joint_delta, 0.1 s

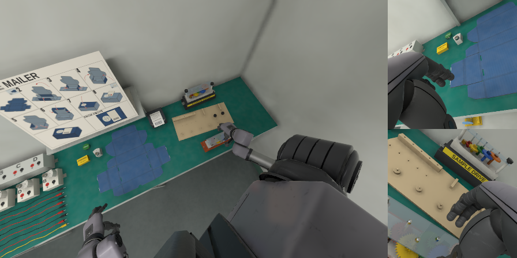R joints -43 19 117 -12 -43 47, 244 -377 917, 0 1 -100, 92 -40 0, 54, tips 15 12 125, 24 81 125, 5 81 126, -11 40 66, -27 38 59. L joints -20 24 124 14 -65 14, 380 348 1005, 0 0 -100, -100 0 0, 96, tips 15 12 123, 26 -105 124, 5 -106 125, -16 -106 122, -40 -102 103. Torso joints 642. Base. Camera 197 -41 1729, 24 -27 -93, -74 -67 0

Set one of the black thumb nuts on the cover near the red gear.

R547539487523447540485t500511500i500495500m500494500r500500500l500500500 L501501500500500500500
